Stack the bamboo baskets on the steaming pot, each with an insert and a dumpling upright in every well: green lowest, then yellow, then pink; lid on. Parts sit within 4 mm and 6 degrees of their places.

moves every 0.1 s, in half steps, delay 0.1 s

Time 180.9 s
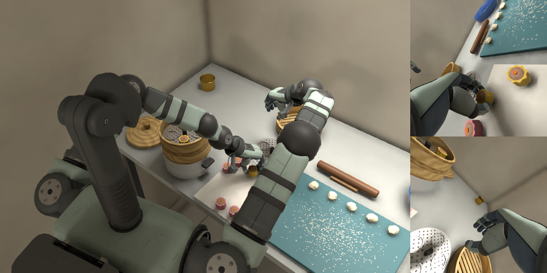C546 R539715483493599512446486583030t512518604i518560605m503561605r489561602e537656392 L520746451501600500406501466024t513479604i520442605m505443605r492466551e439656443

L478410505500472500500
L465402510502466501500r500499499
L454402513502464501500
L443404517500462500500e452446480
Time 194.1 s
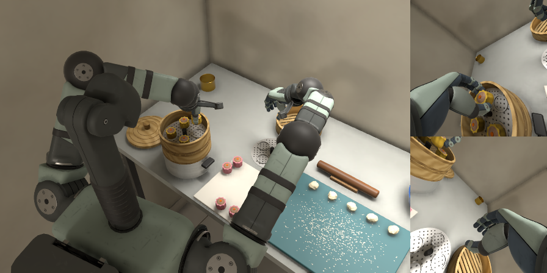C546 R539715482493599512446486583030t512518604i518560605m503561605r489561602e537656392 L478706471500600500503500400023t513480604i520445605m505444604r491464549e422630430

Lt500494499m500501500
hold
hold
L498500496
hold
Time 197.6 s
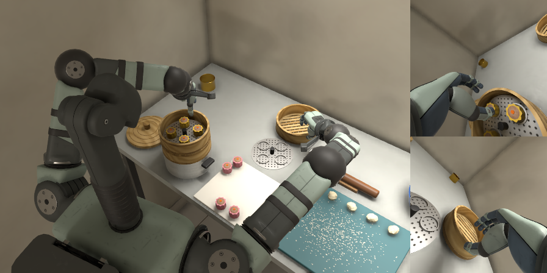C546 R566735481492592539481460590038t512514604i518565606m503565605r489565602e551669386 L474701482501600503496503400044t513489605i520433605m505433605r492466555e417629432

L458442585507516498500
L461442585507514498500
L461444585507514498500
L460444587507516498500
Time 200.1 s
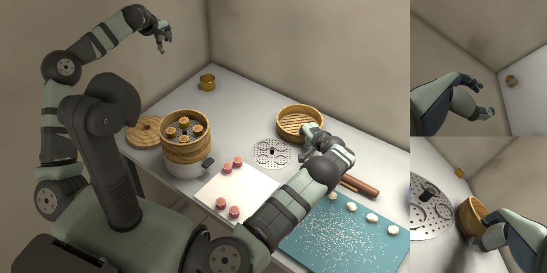C546 R565748482492592539481460590012t512526605i518549606m503551605r489551602e551680388 L455675526504599513471513405044t513489605i520433605m505432605r492466555e405634439

Rt500505500i500495500m500495500r501495500
Rt500500499i500499499m500495500r501495500
Rt501503499i499498499r500495500
Rt502510498i499493498m500499499r500498499
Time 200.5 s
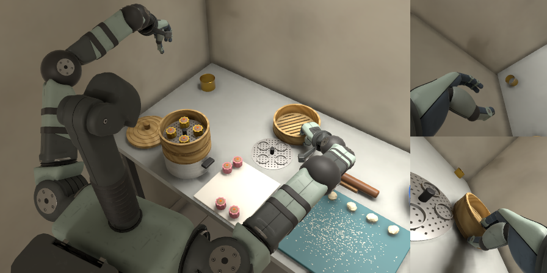C546 R565748482492592539481460590007t512526605i518546607m503545606r490546603e551680388 L455675526504599513471513405044t513489605i520433605m505432605r492466555e405634439

Rt502517495i499493497m500499498r500498499
Rt502520493i500493497m500499498r500497499
R498496499503500500500t502518494r501497499
R498480499i499491497m500498500r501496498
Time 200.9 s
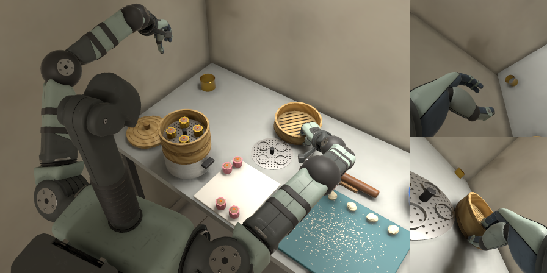C546 R565748482492592539481460590002t513529605i518543606m503544604r489545603e551680389 L455675526504599513471513405044t513489605i520433605m505432605r492466555e405634439

R497464497r501496498
R491452495500498500500m500498499
R481446492500494500500
R464438487502488501500
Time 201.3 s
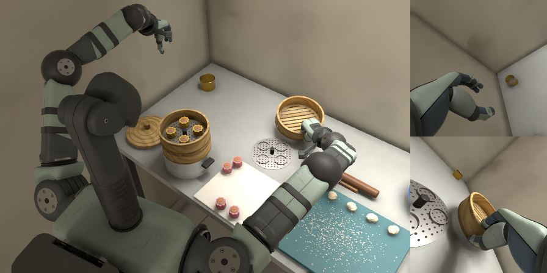C546 R565743482491592539480460589001t513529605i517543606m503543604r490544602e551675388 L455675526504599513471513405044t513489605i520433605m505432605r492466555e405634439

R446430483502484501500
R436426479500482500500
R430426477500480500500
R426428476500480500500
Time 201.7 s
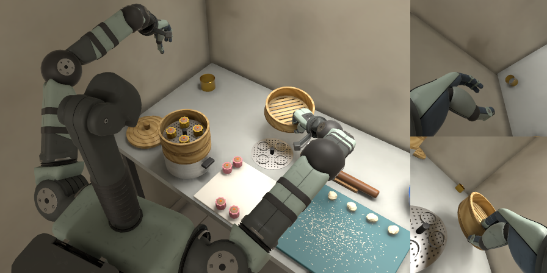C546 R555729479487591538471459587001t513529605i517543606m503543604r490544602e549661385 L455675526504599513471513405044t513489605i520433605m505432605r492466555e405634439

R424432475500480500500t500516495i500492497r500498499
R421434475502480501500
R419436475502480501500
R417440474500480500500
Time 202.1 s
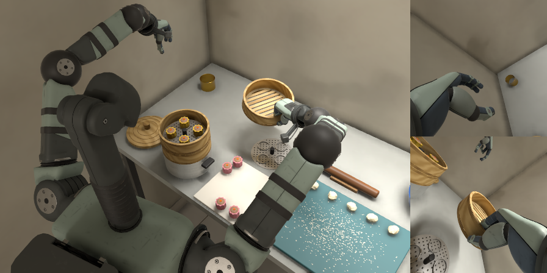C546 R538714474482591536459459582002t512528605i517542606m503543604r489544602e543647381 L455675526504599513471513405044t513489605i520433605m505432605r492466555e405634439

R416444472500480500500
R413448473502480501500
R411452471502480501500
R410462470500480500500t501517494i499494498e474472488
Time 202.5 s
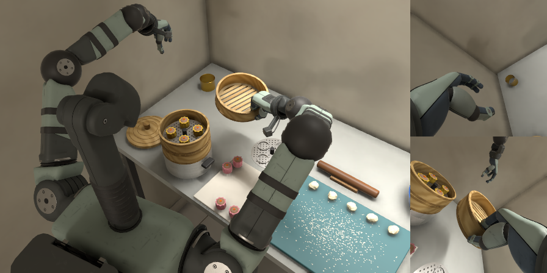C546 R520702468477591533447459574002t512528605i518542605m503543604r489544602e536636377 L455675526504599513471513405044t513489605i520433605m505432605r492466555e405634439

R407470470500480500500
R403480469502480501500
R403492469502482501500
R411510471500482500500
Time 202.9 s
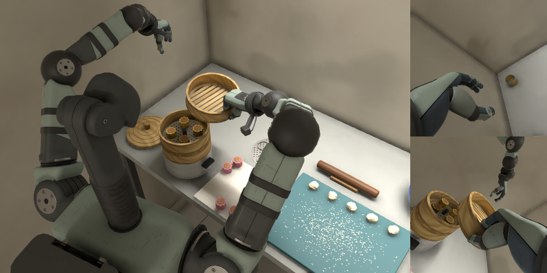C546 R499696462472591530437459566001t512529605i517543606m503543604r489544602e529630374 L455675526504599513471513405044t513489605i520433605m505432605r492466555e405634439

R424520475500484500500
R443524480500488503500
R462522486500490503500
R482512490
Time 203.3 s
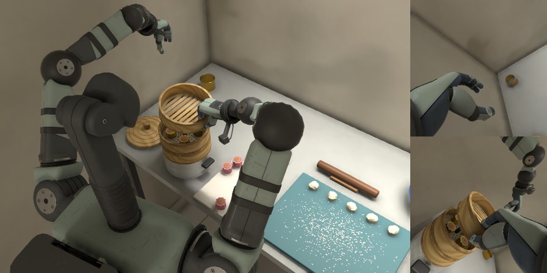C546 R483700457469591526429460558001t512529605i517543606m503543604r489544602e523629377 L455675526504599513471513405044t513489605i520433605m505432605r492466555e405634439

hold
hold
hold
hold
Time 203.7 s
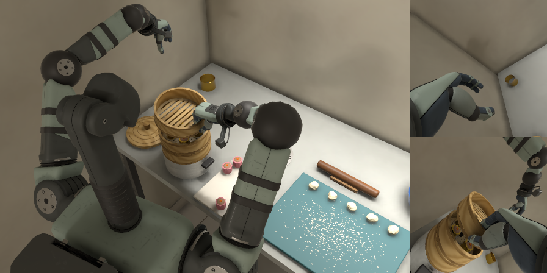C546 R480702456468591525428459556001t512529605i517543606m503543604r489544602e523629378 L455675526504599513471513405044t513489605i520433605m505432605r492466555e405634439

hold
hold
Rt500516494
hold
R501498498
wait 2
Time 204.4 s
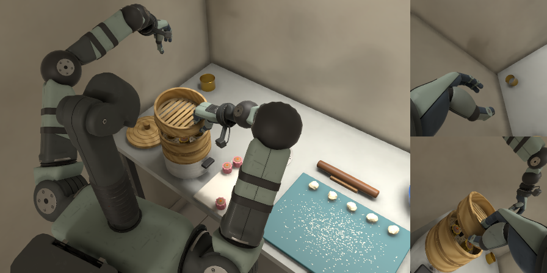C546 R481702456468591525428459557001t512529605i517543606m503543604r489544602e523629378 L455675526504599513471513405044t513489605i520433605m505432605r492466555e405634439

hold
R500498500497500495500
R500500503492500488500
R499502504487500484500
R499504504486500483500
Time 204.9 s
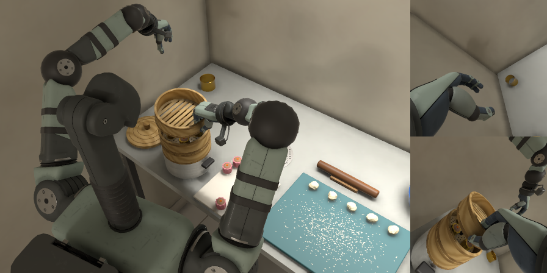C546 R481702457472593522427464558001t512529605i517543606m503543604r489544602e521628378 L455675526504599513471513405044t513489605i520433605m505432605r492466555e405634439

R499504504489500485500
R499504504492500491500
R500504500
hold
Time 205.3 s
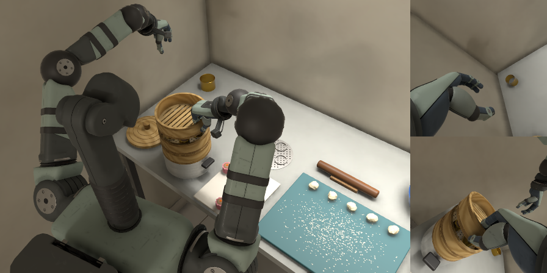C546 R481704458482597513423478560001t512529605i517543606m503543604r489544602e515628380 L455675526504599513471513405044t513489605i520433605m505432605r492466555e405634439

hold
hold
hold
hold
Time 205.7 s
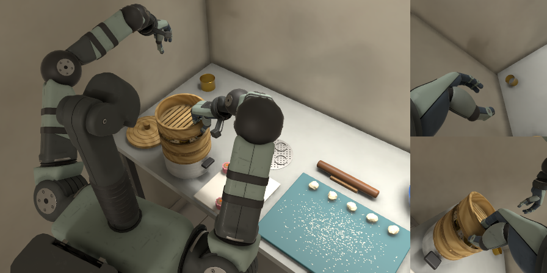C546 R481704458482598513423478560001t512529605i517543606m503543604r489544602e515628380 L455675526504599513471513405044t513489605i520433605m505432605r492466555e405634439

hold
R501506498
R500514497
R501516496
R501514496
R501512496
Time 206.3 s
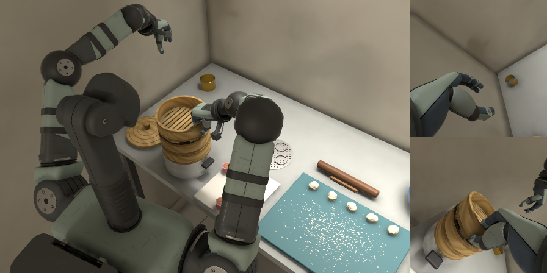C546 R481707458482598513423478560001t512529605i517543606m503543604r489544602e515629381 L455675526504599513471513405044t513489605i520433605m505432605r492466555e405634439

R501510496
R501506496t499516494r501496498
hold
hold
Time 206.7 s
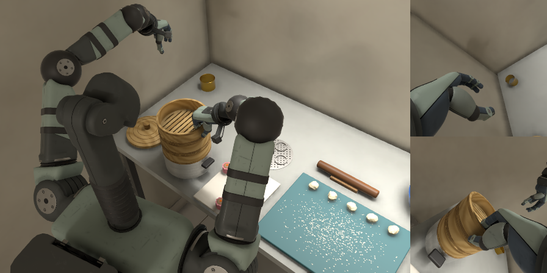C546 R481709458482598513423478560001t512529605i517543606m503543604r489544602e515629382 L455675526504599513471513405044t513489605i520433605m505432605r492466555e405634439

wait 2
R500496497t500508498i500496499m501500500r500498499
Rt500501500i500501500m500499500r500500501
R500496497t500499500m500501500r500501500
hold
Rt500500499i500501500m500502500r500501499
Rt500500499i500504501m500502500r500502500
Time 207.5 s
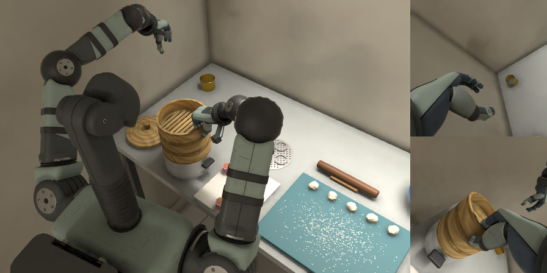C546 R481709458482598513423478560005t512526605i517543606m503544604r489545602e515629382 L455675526504599513471513405044t513489605i520433605m505432605r492466555e405634439

Rt500497499i499507500m500505500r500506500
R501494496t500493499i500511498m500509501r500510500
R501478498t501491500i500512498m500512501
R501462498t501490500i501514499m500513501r500511500
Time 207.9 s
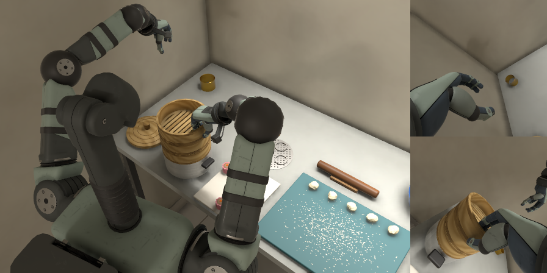C546 R481707458482598513423478560020t512520604i517552604m503553604r489554602e515629381 L455675526504599513471513405044t513489605i520433605m505432605r492466555e405634439

R501452498t501490501i501514501m500513501r500512500
R506448500500504500500t500493500i501510501m500510501r500510500
R526454504498510499500t500497500r500507500
R549466510497518497500t500501500r500503500
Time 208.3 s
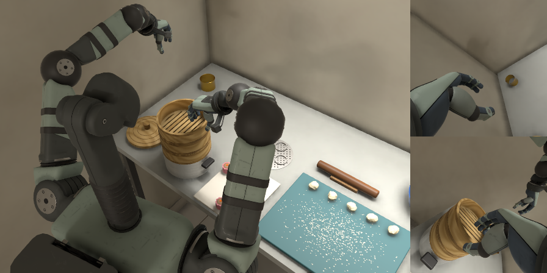C546 R482698458483598513425478562041t512511605i518566605m503565605r489565602e515626378 L455675526504599513471513405044t513489605i520433605m505432605r492466555e405634439

R572490520494526498500t500501500
R587514525493530496500
R590536524491530495500
R588548523494530495500
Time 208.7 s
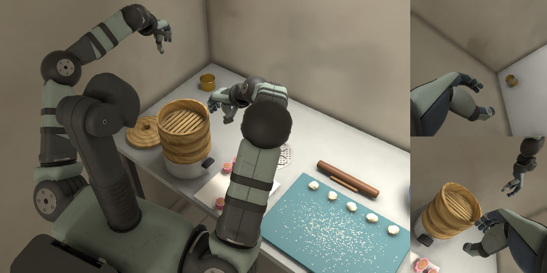C546 R498698463487599512438483576042t513512604i518566605m503566606r489567602e518626376 L455675526504599513471513405044t513489605i520433605m505432605r492466555e405634439

R584554522494530495500
R580558521494530495500
R575562520494530495500
R572566520493530496500
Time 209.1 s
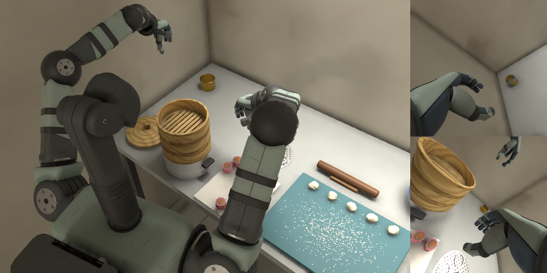C546 R516710468493599509456489589042t513512604i518566605m503566606r489567602e522631381 L455675526504599513471513405044t513489605i520433605m505432605r492466555e405634439

R569572517493530496500
R565574516494530495500
R558578515492530493500
R549580513494530495500
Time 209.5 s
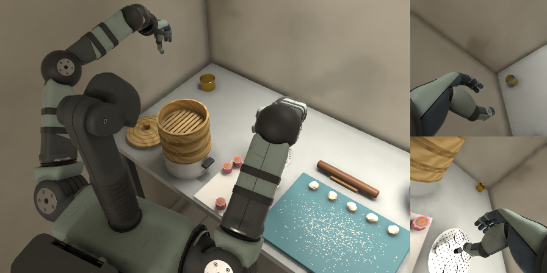C546 R532726472497600504477496597042t513512604i518566605m503566606r489567602e525640388 L455675526504599513471513405044t513489605i520433605m505432605r492466555e405634439

R532570509495524496500
R516552503497518497500
R506526500
hold
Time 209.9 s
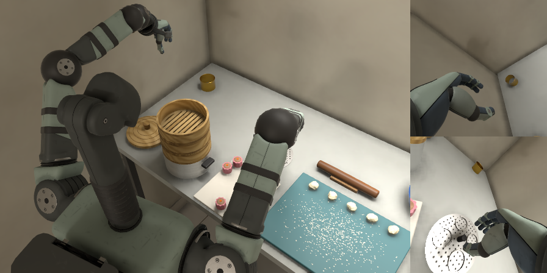C546 R538740474500600500493500600042t513512604i518566605m503566606r489567602e526649395 L455675526504599513471513405044t513489605i520433605m505432605r492466555e405634439

hold
R500498497498500499500
hold
hold
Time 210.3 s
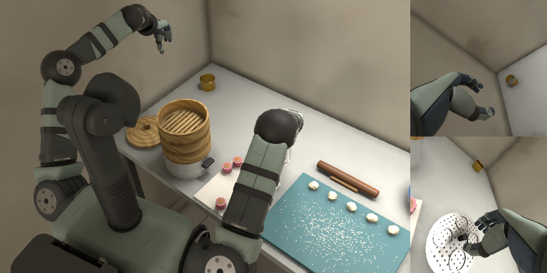C546 R538740474500600500493500600042t513512604i518566605m503566606r489567602e526649395 L455675526504599513471513405044t513489605i520433605m505432605r492466555e405634439

R498518499t500502500i500498500m500498500r500498500
R500536500502500501500t500505500i500495500m500495500r500495500
R501542498t500505500i500495500m500494500
R501536498t500505500i500495500m500494500r500495500
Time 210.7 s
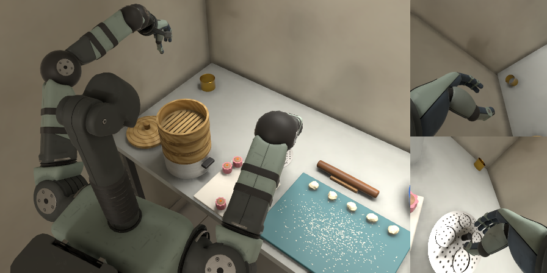C546 R538745475500600500493500600036t513515604i518563605m503563606r489564602e526652397 L455675526504599513471513405044t513489605i520433605m505432605r492466555e405634439

R500522497t500504500i500495500m500494500r500495500
Rt500504500i500495500m500494500r500495500
Rt500504500i500495500m500494500r500495500
Rt500504500i500495500m500494500r500495500
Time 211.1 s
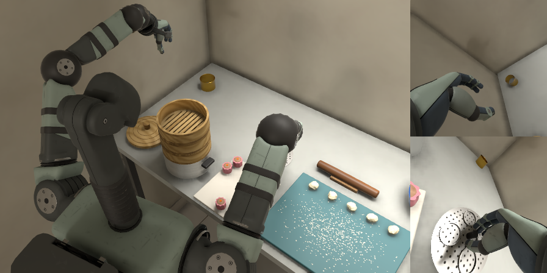C546 R538749475500600500493500600024t513520605i518557605m503556606r489558602e527656398 L455675526504599513471513405044t513489605i520433605m505432605r492466555e405634439

Rt500504500i500495500m500494500r500495500
Rt500505500i500494500m500494500r500495500
Rt500505500i500494500m500494500r500495500
Rt500505500i500494500m500494500r500495500
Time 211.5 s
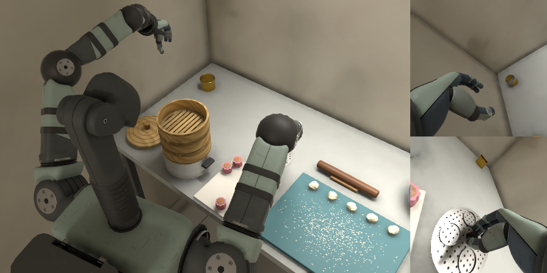C546 R538749475500600500493500600013t513525605i518551606m503549606r489552602e527655398 L455675526504599513471513405044t513489605i520433605m505432605r492466555e405634439

Ri500494500m500494500r500495500
Rt500504499i500497499m500499499r500493500
Rt501509497i500496498m500499498r500494500
Rt501510497
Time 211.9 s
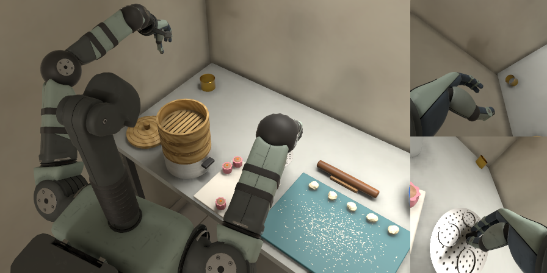C546 R538749475500600500493500600009t513525605i518548606m503546606r489545602e527655398 L455675526504599513471513405044t513489605i520433605m505432605r492466555e405634439

Rt501511497i499494498m500496498r500496500
Rt500509498i499493498
hold
R498496499
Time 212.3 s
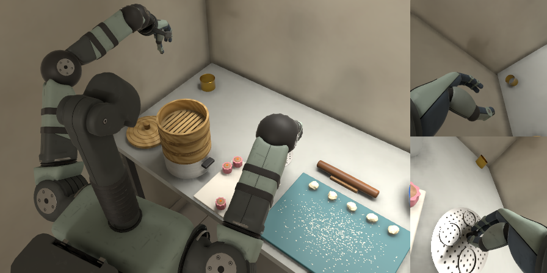C546 R538749475500600500493500600007t513527605i518548606m503546605r489540602e527655398 L455675526504599513471513405044t513489605i520433605m505432605r492466555e405634439

R498480499500498500500
R497458497500496500500
R491434498500488500500
R484416497500480500500
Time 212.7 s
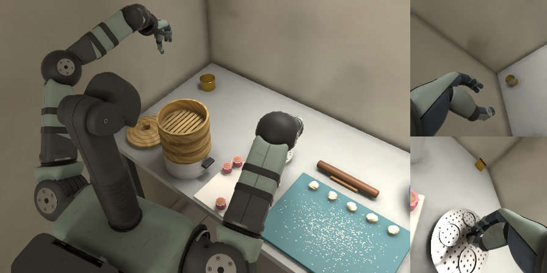C546 R538744475500600500491500600007t513527605i518548606m503546605r489540602e527653397 L455675526504599513471513405044t513489605i520433605m505432605r492466555e405634439

R479402497500474500500
R473396498500472500500
R467394498500472500500
R462398499500474500500
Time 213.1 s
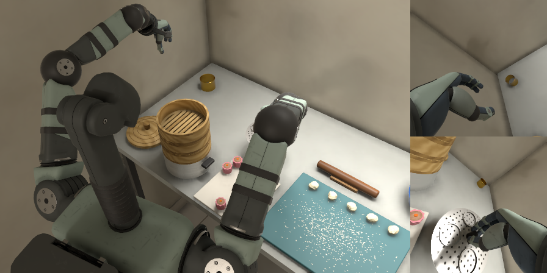C546 R532723475500600500472500596007t513527605i518548606m503546605r489540602e525643392 L455675526504599513471513405044t513489605i520433605m505432605r492466555e405634439

R453402499502472501500
R440406499502472501500
R433414498500472500500
R423422497500472500500
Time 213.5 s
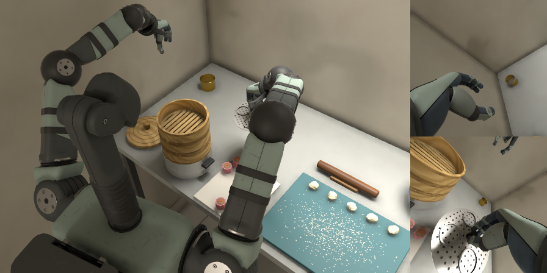C546 R521702475500600501452499588007t513527605i518548606m503546605r489540602e522636387 L455675526504599513471513405044t513489605i520433605m505432605r492466555e405634439

R415434498500472500500
R406446499499472502500
R399462498499472502500
R393478498502472501500
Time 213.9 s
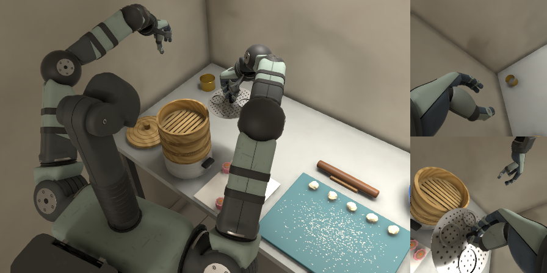C546 R502689475500600500435500576007t513527605i518548606m503546605r489540602e517634386 L455675526504599513471513405044t513489605i520433605m505432605r492466555e405634439

R392492497502472501500
R395504497500474500500
R400514496500474500500
R410520497502476501500
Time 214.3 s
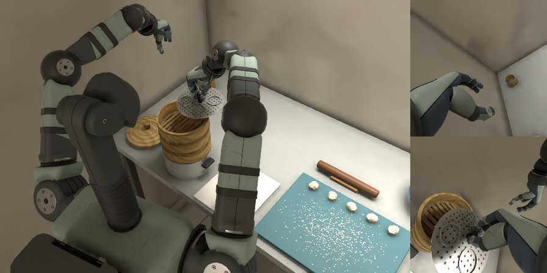C546 R479688475500600500421500561007t513527605i518548606m503546605r489540602e509635390 L455675526504599513471513405044t513489605i520433605m505432605r492466555e405634439

R432520497502482501500
R456516496500488500500
R480508496500494500500
R495502496
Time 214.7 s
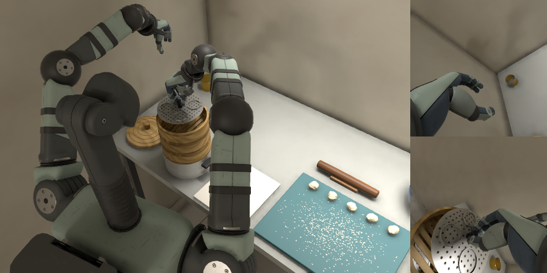C546 R466693475500600500414500551007t513527605i518548606m503546605r489540602e503639395 L455675526504599513471513405044t513489605i520433605m505432605r492466555e405634439

Rt501510497i499493497m501497499
R501498496
hold
hold
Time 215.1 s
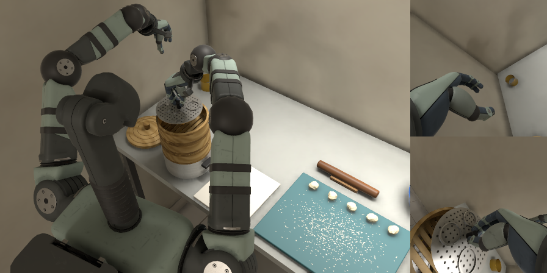C546 R465693475500600500414500551007t513527605i517548606m503546606r489540602e503639395 L455675526504599513471513405044t513489605i520433605m505432605r492466555e405634439

R507500482497500503500
R515502470495500503500
R515508473
R507514482499500502500
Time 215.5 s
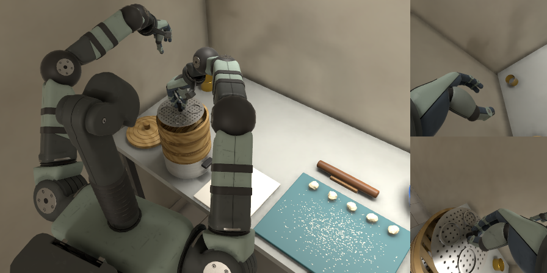C546 R467694471499600498414500551007t513527605i517548606m503546606r489540602e504637393 L455675526504599513471513405044t513489605i520433605m505432605r492466555e405634439

R502520491
R501526496
R500534497
R500536497
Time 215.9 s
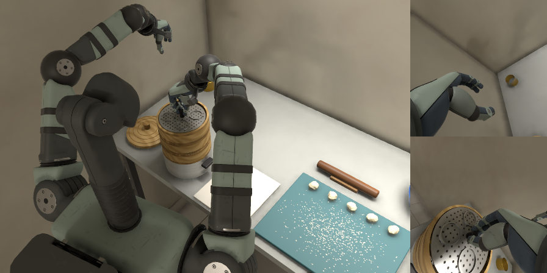C546 R468699470498600497414500551007t513527605i517548606m503546606r489540602e504637393 L455675526504599513471513405044t513489605i520433605m505432605r492466555e405634439

R500532497
R501524496
R501514496
hold
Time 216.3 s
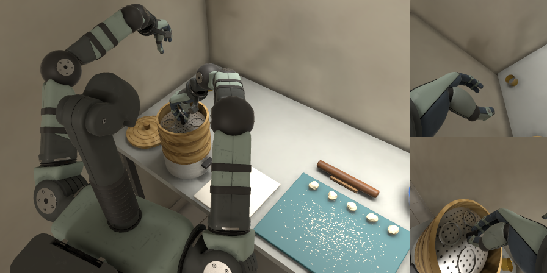C546 R468706470498600497414500551007t513527605i517548606m503546606r489540602e503639395 L455675526504599513471513405044t513489605i520433605m505432605r492466555e405634439

hold
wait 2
R500500497503498497500
R500502497507498495500
R500506497505498497500
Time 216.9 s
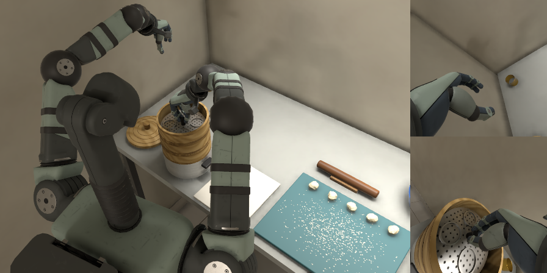C546 R467706470499600499413500550007t513527605i517548606m503546606r489540602e503639395 L455675526504599513471513405044t513489605i520433605m505432605r492466555e405634439

R500506497
R501504498501500498500
R503500497
hold
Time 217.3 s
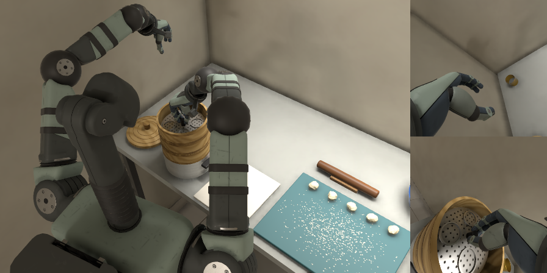C546 R467707471501600501413500550007t513527605i517548606m504546606r489540602e501638394 L455675526504599513471513405044t513489605i520433605m505432605r492466555e405634439

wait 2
Rt500505499i500496499m500499500
R501498496t500499500i500499500m500499500
Ri500501500m500501500r500501500
Rt500499500
Ri500501500m500502500r500502500
R500498497t500499500i500501500r500502500
Rt500495500i500505500m500506500r500506500
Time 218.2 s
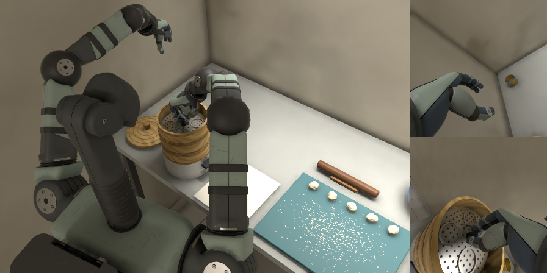C546 R468707470501600501413501550011t513525605i518550606m503548606r489541602e501638394 L455675526504599513471513405044t513489605i520433605m505432605r492466555e405634439

R500494497t500492499i500508499m500511499r500508500
R500478497t500491500i500510500r500517501
R503460497t500493500i500508500m500510500r500517500
R507454495t500497500m500506500
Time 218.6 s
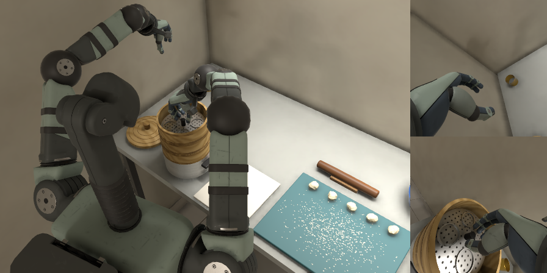C546 R467704471501600501413501550029t513517605i518559606m503558605r489554603e501638394 L455675526504599513471513405044t513489605i520433605m505432605r492466555e405634439

R513458490
R537466479502498504500
R563476467503496505500 L505502494
R585482457502494504500 L520514483499498502500
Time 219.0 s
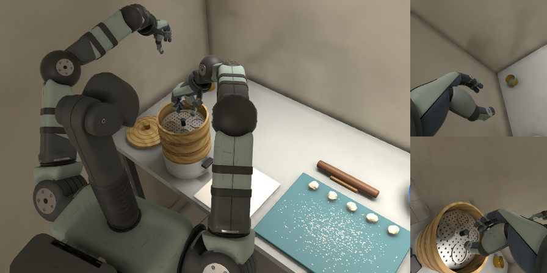C546 R473696468499600502413499549034t513516604i518562606m503563605r489563602e505634390 L455675526504599513471513405044t513489605i520433605m505432605r492466555e405634439

R594484452500494506500 L539530470499496502500
R597486449500494506500 L555546457496494502500
R598486450503494505500 L567556449494492500500
R595486450503494505500 L572560446494492500500
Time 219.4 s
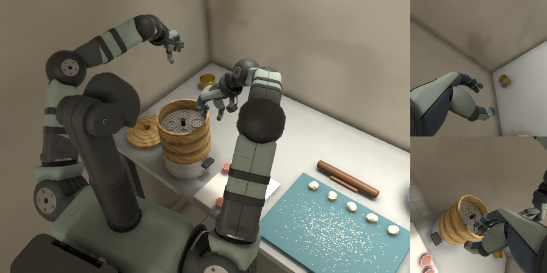C546 R493693458495600503411495545034t513516604i518562606m503563605r489563602e516630382 L464683519503599510474511404044t513489605i520433605m505432605r492466555e408634439

R595488450500494506500 L572560446496492502500e552520507
R595488450500494506500 L571562445496492502500
R597490451502496504500 L571562445494492500500
R595492450502496504500 L571560445494492500500
